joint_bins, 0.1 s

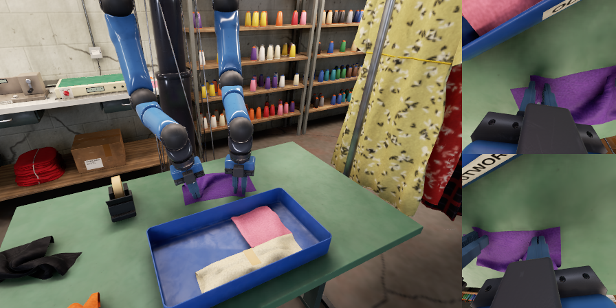R joints -7 21 73 12 -92 14, 560 -115 21, 0 21 -98, -12 -97 -20, 2. L joints -19 34 52 0 -85 -15, 594 33 13, 0 0 -100, -56 -83 0, 17. Torso joints 716. Base. Camera 1226 -285 548, -79 36 -49, 42 91 -1

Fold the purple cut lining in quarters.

128 128 128 128 128 128 9 128 128 128 128 128 128 34 128 128 128 128
